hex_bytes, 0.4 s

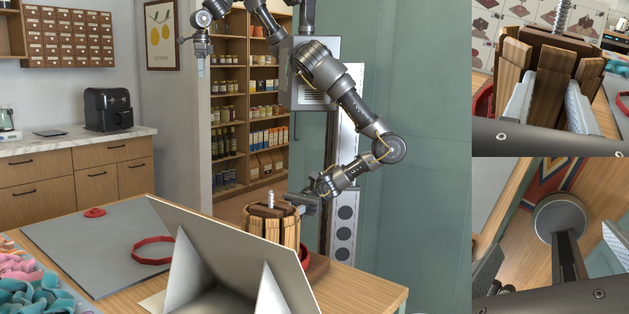R -135 41 1636, 0 100 0, -2 0 100, 110. L 141 416 1093, -61 0 -80, -80 0 61, 33. Base. Camera 563, 0 22 97, 100 0 0

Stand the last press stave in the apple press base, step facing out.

8008008008008008000007C28027F9800800800FFF800800800
